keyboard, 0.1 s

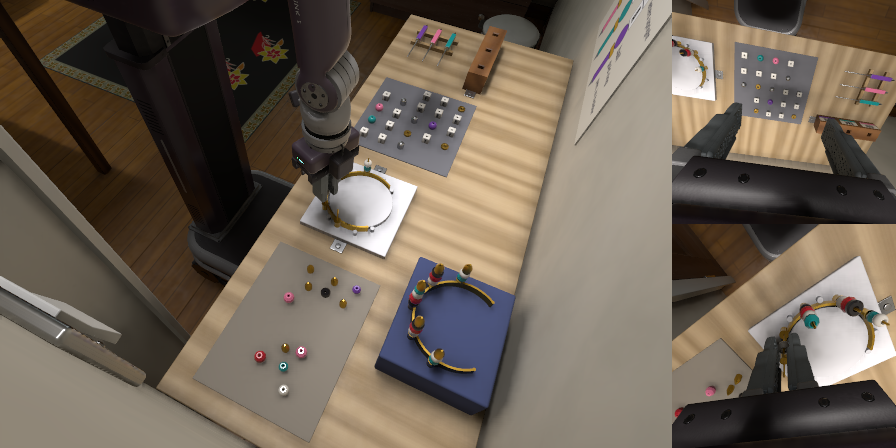R -4 550 424, -1 100 0, 75 0 66, 14. L 157 337 706, 0 100 0, 45 0 90, 94. Base. Camera 1398, 2 84 54, 100 -3 0

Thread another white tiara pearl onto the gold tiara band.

R> f7 x6
